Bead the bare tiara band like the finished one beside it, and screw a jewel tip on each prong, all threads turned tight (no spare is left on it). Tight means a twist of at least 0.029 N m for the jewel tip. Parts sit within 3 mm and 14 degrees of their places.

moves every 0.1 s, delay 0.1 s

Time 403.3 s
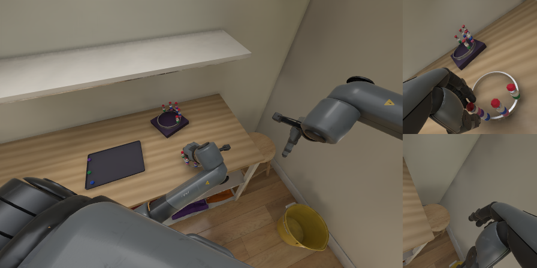C551 R574606330500600500561500579096t517487622i529606623m506607625r482607621e621546246 L490656341501600500565500424020t517472623i525435624m506435624r487460566e440624262

hold
hold
L499500501t500497500i500502500m500502500
L498500502t500496500i500503500m500504500
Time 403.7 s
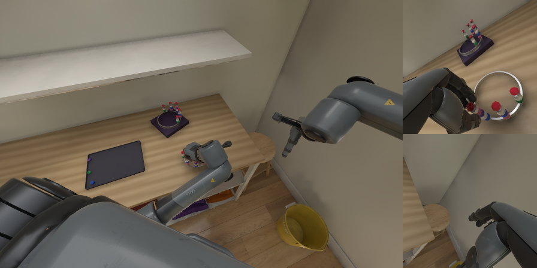C551 R574606330500600500561500579096t517487622i529606623m506607625r482607621e621546246 L490656341500600500570500429020t517472623i525435624m506435624r487460566e443624263

Lt500496500i500503500
Lt500496500i500504500m500504500
Lt500496500i500504500m500504500
Lt500501500i500504500m500504500
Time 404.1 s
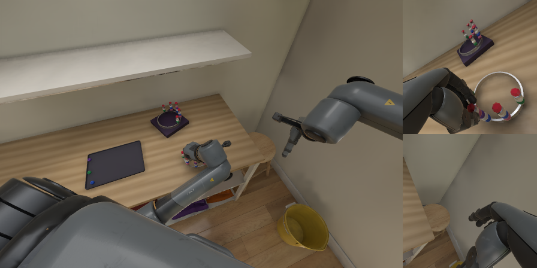C551 R574606330500600500561500579096t517487622i529606623m506607625r482607621e621546246 L490656341500600500570500429013t517468623i525438624m506439624r487460566e442624263

Li500504500m500504500
L500501500500502500500i500499500m500504500
L500501500500514500500m500504500e481498501
L500501499500527500500t500499500i500501500m500499500
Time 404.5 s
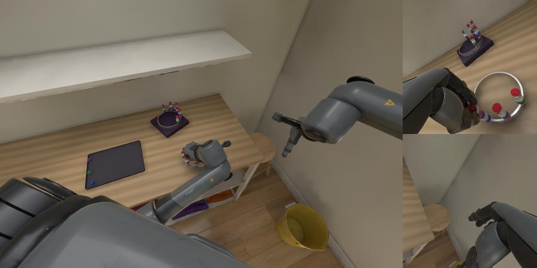C551 R574606330500600500561500579096t517487622i529606623m506607625r482607621e621546246 L489656341500600500569500428010t517469624i525441625m506444624r487460566e442624263

L499501499500538500500t500495499i500504499m500500499
L498500500500546500500t501491498i500506499m500502499r500500497e445484503
L498500500500549500500t501489497i500506498m500504498
L499500500499550500500r500500497
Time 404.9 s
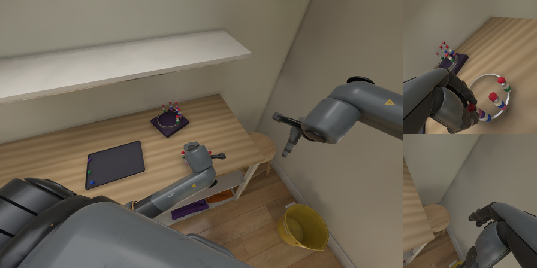C551 R574606330500600500561500579096t517487622i529606623m506607625r482607621e621547246 L489656342499600500521500402008t517467623i525441625m506445624r487460566e423620264

L499500501499550500500i499506498r500500497e448466521
L499501501500549499500m500503499r500500497
L499501501500549499500
L499501500499549500500r500500497
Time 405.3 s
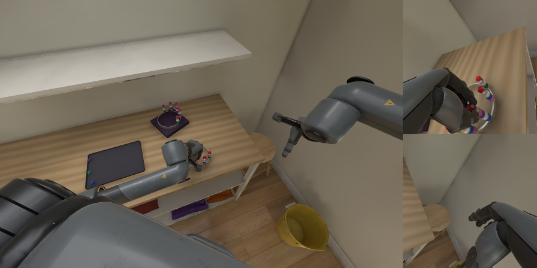C551 R574606330500600500561500579096t517487622i529606623m506607625r482607621e621547246 L489656342499600500448500415006t517466623i525441625m506446623r487460561e401606272

L499501501499547500500
L499501502499545500500
L498502502499544500500r500499498e505460545
L498502502499544500500
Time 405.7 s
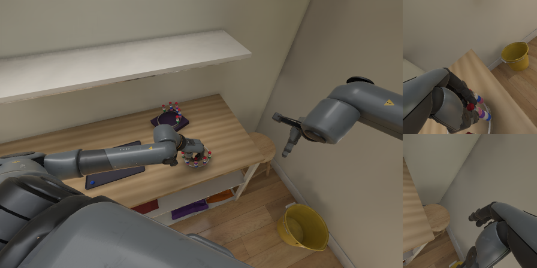C551 R574606330500600500561499579096t517487622i529606623m506607625r482607621e621547246 L490656342499600501404499471006t517466623i525441625m506446624r487460559e392584293

L499502502499546500500
L499501502499549501500i499507498r500498499
L500501501499550501500
L501501501499550500500
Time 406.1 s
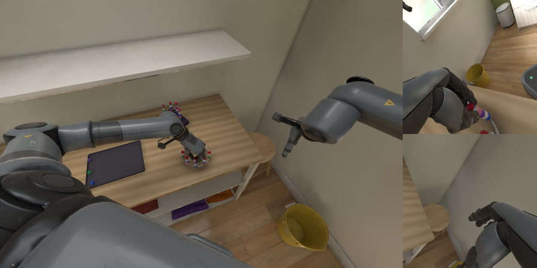C551 R574606330500600500561499579096t517487622i529606623m506607625r482607621e621547246 L490655342500600501408499539006t517466623i525441625m506446624r487459557e400578308

L501500500499546500500
L501500500499538501500
L501500500499525501500
L501500500500511501500
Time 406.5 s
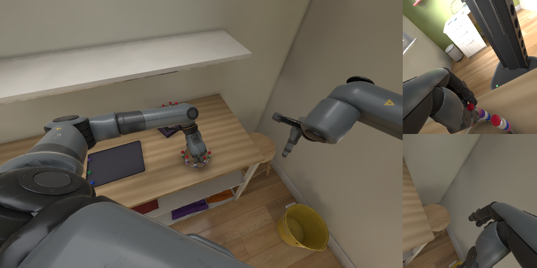C551 R574606330500600500561500579096t517487622i529606623m506607625r482607621e621546246 L490655342501600500453500588006t517466623i525441625m506446624r486457556e414581317

hold
hold
Lt500494498i500506498m500502499
Lt500497499i500503499m500501499
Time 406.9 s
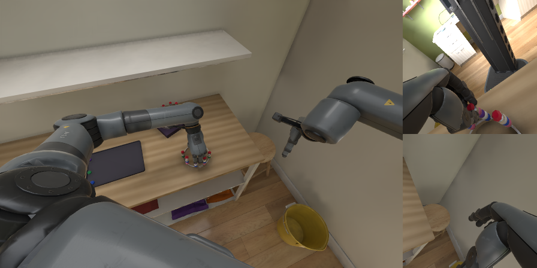C551 R574606330500600500561500579096t517487622i529606623m506607625r482607621e621547246 L490655342500600500461500592006t517466623i525441625m506446624r486457556e416582318

Lt501500500i500499500m500499500
Lt500501500
L500500500500498500500t500501500i500498500m500498500
L499503500500485500500t500502500i500498500m500497500
L499505500500470500500t500503500i500497500m500496500
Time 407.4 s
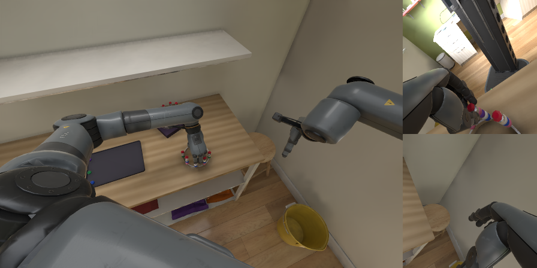C551 R574606330500600500561500579096t517487622i529606623m506607625r482607621e621546246 L490655342500600500457500590010t517468623i525439625m506445623r486457556e416582318

L499504499500458500500t500505500i501495500m500491501r500501504
L499501500501450499500t500503500i500496500r500502506
L498499500501448499500t500501500i500498500r500502508
L499499499500449499500
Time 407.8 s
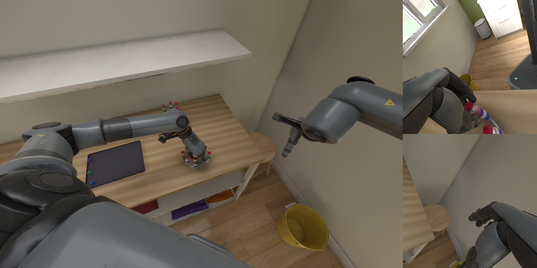C551 R574606330500600500561500579096t517487622i529606623m506607625r482607621e621546245 L490657342499600500410499544020t517472623i525435625m506436624r487459561e404581309

L501499498500452499500r500500504e476503469
L501499498501454499500r500500502
L502498498501454499500e490531458
L502498498501454499500r500500501
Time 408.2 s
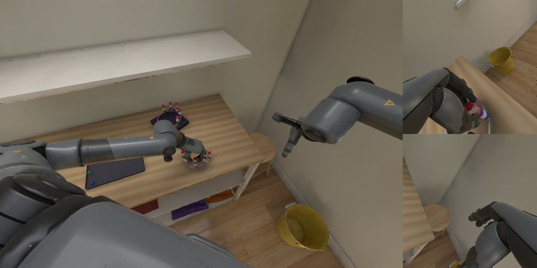C551 R574607330500600500561500579096t517487622i529606623m506607625r482607621e621546246 L489657342499600499404499474020t517472623i525435625m506435624r487460566e393582296

L501499500501452500500
L500498501501449500500
L500498500501446500500
L500499500501444501500
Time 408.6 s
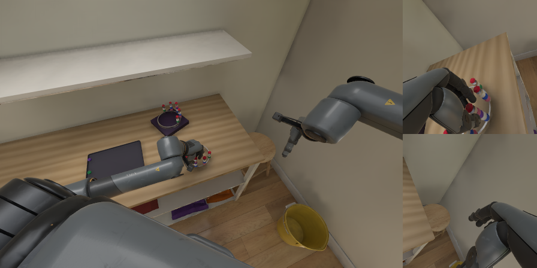C551 R574606330500600500561500579096t517487622i529606623m506607625r482607621e621546246 L489656342501600499447499415020t517472623i525435625m506435624r487459567e398603275

L501499500501444501500e557539475
L501499500501445501500
L501499500501447501500
L502499499500454501500e553514501
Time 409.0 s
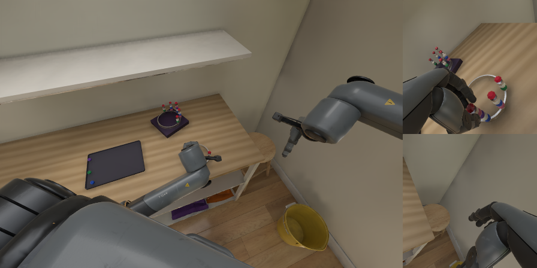C551 R574606330500600500561500579096t517487622i529606623m506607625r482607621e621546246 L489656342501600500528500404020t517471623i525435625m506435624r487459567e422620263

L502499498500464501500e538506509
L501499499500480501500
hold
hold
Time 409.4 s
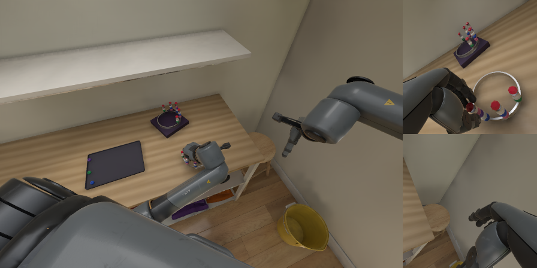C551 R574606330500600500561500579096t517487622i529606623m506607625r482607621e621546246 L489656341500600500566500425020t517471623i525435625m506435624r487459567e438624264

hold
Lt500501500i500501500
L499499501t500496500i499506500m500505500
hold
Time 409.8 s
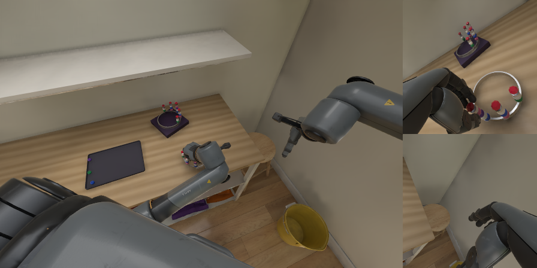C551 R574606330500600500561500579096t517487622i529606623m506607625r482607621e621546246 L489656341500600500566500425020t517472623i525435625m506435624r487459567e439624264

L499500501i499506499m500505500
Lt500497500i499507499m500505500
Lt500497500i500501499m500505500
Lt500501500m500505500
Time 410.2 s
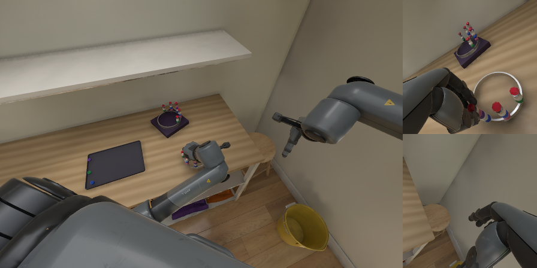C551 R574606330500600500561500579096t517487622i529606623m506607625r482607621e621546246 L489656341500600500566500425010t517468623i525441625m506442625r487459567e439624264

Lm500505500
L500501499500502500500t500497499i500503500m500501499
L500501500500514500500t500492498i500504499m500502498r500500498
L499501500500527500500i500503500m500500499r500500497
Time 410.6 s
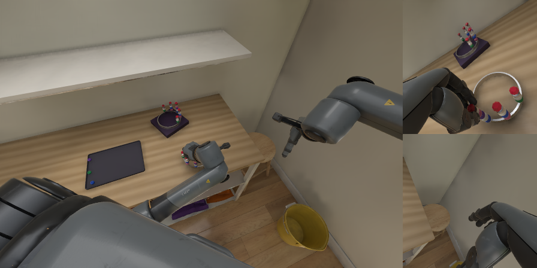C551 R574606330500600500561500579096t517487622i529606623m506607625r482607621e621546246 L489656341500600500563500422009t517468623i525441624m506445625r487459567e438624264

L499501500500538500500i500503499m500501499
L499501500500546500500t501492498m500502499r500500497e446482506
L498501501499549500500t501492498i500504499m500503499r500500497
L498501501499549500500t501491498i500505499
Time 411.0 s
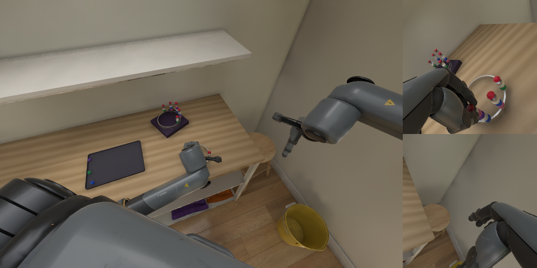C551 R574606330500600500561500579096t517487622i529606623m506607625r482607621e621546246 L489656342499600500507500400007t517466623i524442624m506444624r487459563e420619265

L499501501500550500500t500491497r500500497e450463522
L500501501500550499500
L500502501499550499500i500505498r500500497
L500502501499549500500
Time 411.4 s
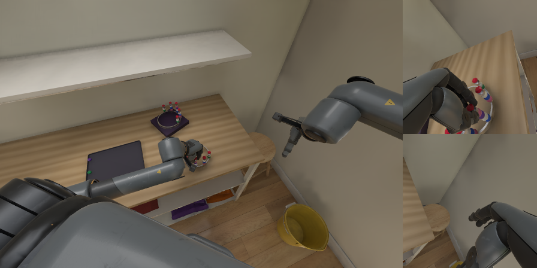C551 R574606330500600500561499579096t517487622i529606623m506607625r482607621e621546246 L489656342499600500436500423006t517466623i524443625m506445624r487459560e399604275

L499502501499547500500
L499502502499544500500r500499499
L498502502499542500500e508465540
L498502502499542500500
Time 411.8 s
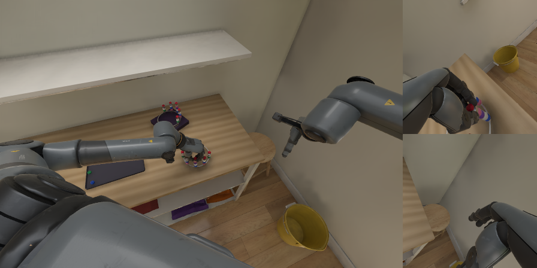C551 R574606330500600500561499579096t517487622i529606623m506607625r482607621e621547246 L490655342499600500402499483006t517466623i524443624m506445624r487459558e392581296

L499502502499544500500t501491498r500499499
L500501502499547500500
L501501501499550500500
L502501500499550501500
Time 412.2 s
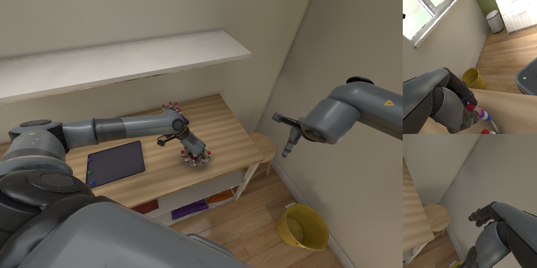C551 R574606330500600500561499579096t517487622i529606623m506607625r482607621e621547246 L490655342500600500413500549006t517466623i524442624m506445624r487458557e401577308

L502501500499547501500
L502501500499540501500
L502500500500529501500
L501500500500514500500
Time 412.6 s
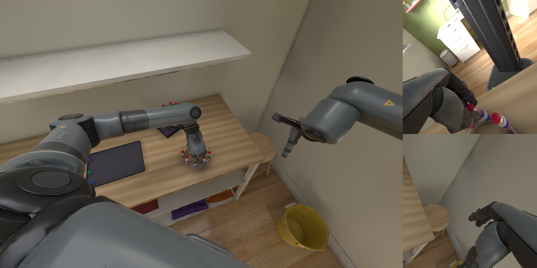C551 R574607330500600500561500579096t517487622i529606623m506607625r482607621e621547246 L490655342500600500460500592006t518466623i524442624m506445624r486458557e414581317

hold
hold
hold
hold
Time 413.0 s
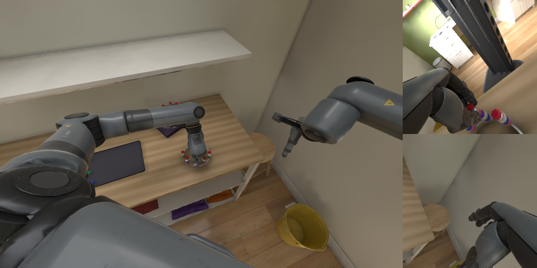C551 R574607330500600500561500579096t517487622i529606623m506607625r482607621e621547246 L490655342500600500466500594006t518466623i524442624m506445624r486458557e417582319

Lt500495499i500503499m500502499
Lt500499500i500501500m500501500
Lt500501500i500499500m500499500
L500501500500498500500t500501500i500498500m500498500
L500503500500484500500t500502500i500497500m500497500
L499505500500469500500t500503500i500497500m500497500
L499504501501456500500t500505500i501495500m500492500r500501503
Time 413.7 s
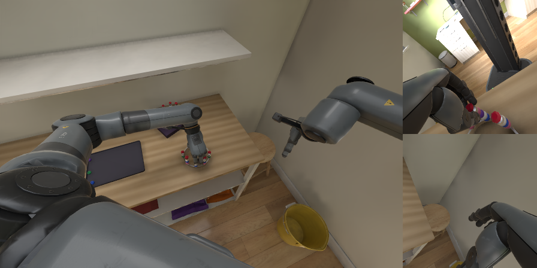C551 R574607330500600500561500579096t517487622i529606623m506607625r482607621e621547245 L490656342500600500451500587012t517469624i525439625m506442624r486458557e415582317

L499501500501447500500t500503500r500502506
L499499500500446499500t500501500r500502507e463487475
L499499500500449499500r500501506
L500499499501452499500r500500504e475501470
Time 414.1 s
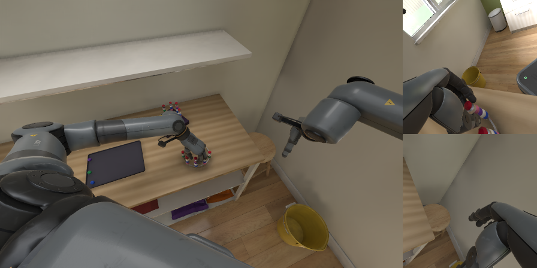C551 R574606330500600500561500579096t517487622i529606623m506607625r482607621e621546246 L490657343499600500404499528020t517472624i525435625m506435624r487460563e401579308

L501498499501455499500r500500503e481516464
L501498498501455499500
L502498498501453499500
L502498500501451499500
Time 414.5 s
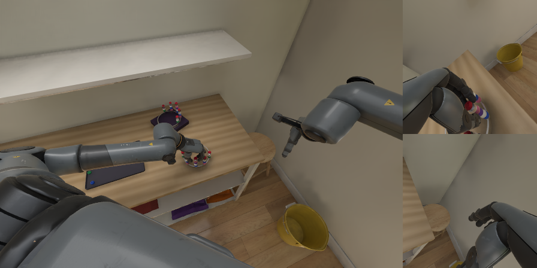C551 R574607330500600500561500579096t517487622i529606623m506607625r482607621e621547246 L489657342499600499408499460020t517472624i525435625m506435624r487460567e393584293

L501498501501448500500
L500498501501444500500
L500498500501442500500
L500498500501442501500e559542473
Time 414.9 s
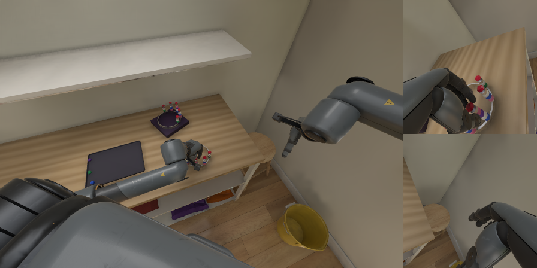C551 R574606330500600500561500579096t517487622i529606623m506607625r482607621e621547246 L489657342501600499466499406020t517472624i525435625m506435624r487460567e402607272

L501499500501442501500
L501499500501443501500e567525493
L502499499500449501500e559516502
L502499499500458501500e547508508
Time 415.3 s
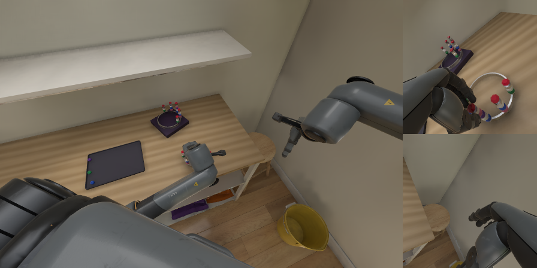C551 R574606330500600500561500579096t517487622i529606623m506607625r482607621e621546246 L489657342501600500549499413020t517471624i525435625m506435624r487460567e428622263

L501499499500474501500
hold
hold
hold
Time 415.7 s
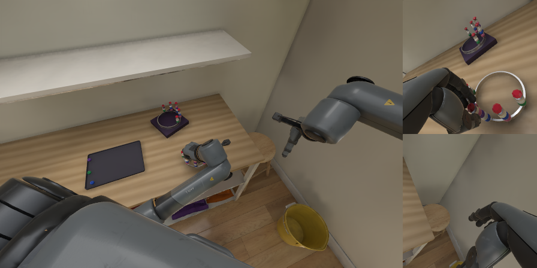C551 R574606330500600500561500579096t517487622i529606623m506607625r482607621e621546246 L489656341500600500573500432020t517471624i525435625m506435624r487460567e441624265

hold
Lt499496500i500504500m500504500
L501499501t499495500i500505500
Lm500504500
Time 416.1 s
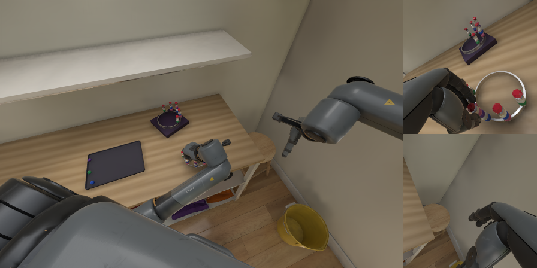C551 R574606330500600500561500579096t517487622i529606623m506607625r482607621e621546246 L489656341500600500573500432017t517470624i525437625m506437624r487460567e442624265

L500500500t500495500i500505500m500504500
L500501500t500496500i500505500m500504500
Lt500501500i500503500m500504500
Li500500499m500505500
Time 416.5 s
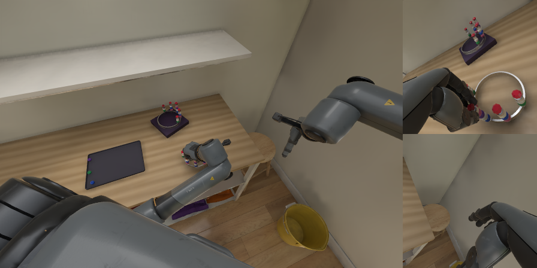C551 R574606330500600500561500579096t517487622i529606623m506607625r482607621e621547246 L489656342500600500573500432009t516466624i525441625m506442624r487460567e442624265

L500501500500502500500m500505500
L500501500500514500500m500505500
L500501500500528500500t501497500i500501500m500500499
L499501500500540500500t501493499i500503500m500501499r500500499e450490502
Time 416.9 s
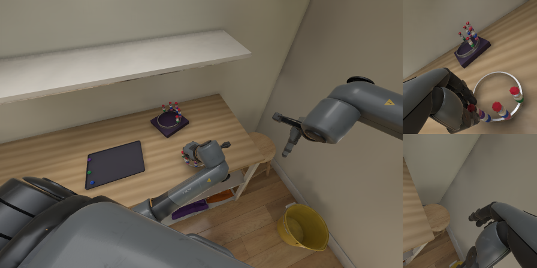C551 R574606330500600500561500579096t517487622i529606623m506607625r482607621e621546246 L489656342500600500562500422009t516469624i525441624m506446625r487460567e439624265

L499501500500549500500t501490497i500504499m500502498r500500497
L498501500500552500500t501490497i500505499
L499501500500552500500t501490497i500506498m500503499r500500497
L499501501500552500500m500502499r500500497e447461523
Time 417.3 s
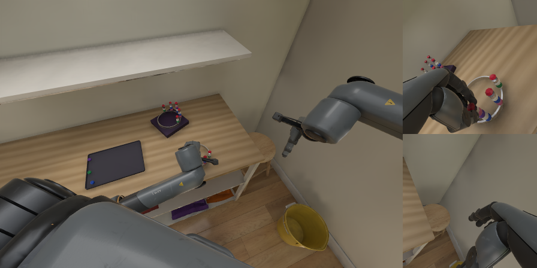C551 R574606330500600500561500579096t517487622i529606623m506607625r482607621e621546246 L489656342499600500493500400006t517465623i525440625m506447623r487460564e416617267

L499501501499553500500t501491497i499508497r500500497
L499501500499553500500m500502499r500500497
L500501500499552499500r500500497
L499501501499548499500
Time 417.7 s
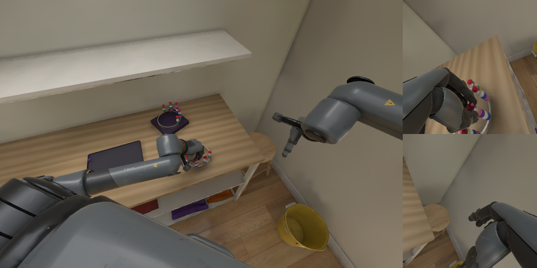C551 R574606330500600500561499579096t517487622i529606623m506607625r482607621e621547246 L490656342499600500423499436005t516465623i525441625m506447623r487460560e396598280

L498501502499543500500r500499498e498453545
L498502502499541501500
L498502502499542501500
L498501502499544500500t502491498m500501500r500499499e520497526
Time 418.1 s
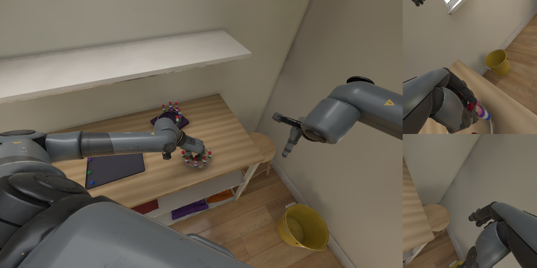C551 R574606330500600500561499579096t517487622i529606623m506607625r482607621e621547246 L490656343499600501400499498005t516465623i525440625m506447623r487459558e394577300

L500501501499548500500
L501501500499552500500
L501501500499553501500i499508498r500499499
L501500499499551501500
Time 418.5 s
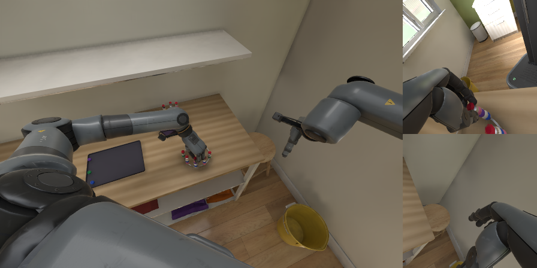C551 R574606330500600500561499579096t517487622i529606623m506607625r482607621e621546246 L490655343501600501425500566005t516465623i525440625m506447623r487458557e404578311

L500500499499545501500
L500500500499535501500
L500500500500519501500
hold
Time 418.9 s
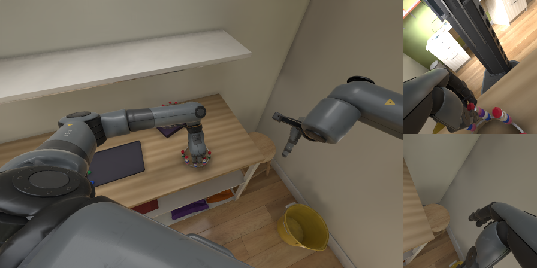C551 R574606330500600500561500579096t517487622i529606623m506607625r482607621e621546246 L490655342501600500475501597005t516465623i525441625m506447623r486457557e418581319

Lt502492498m500500501
L500500500500500501500t502493498
Lt502494498i499507497m500499500
Lt502495499i500505499
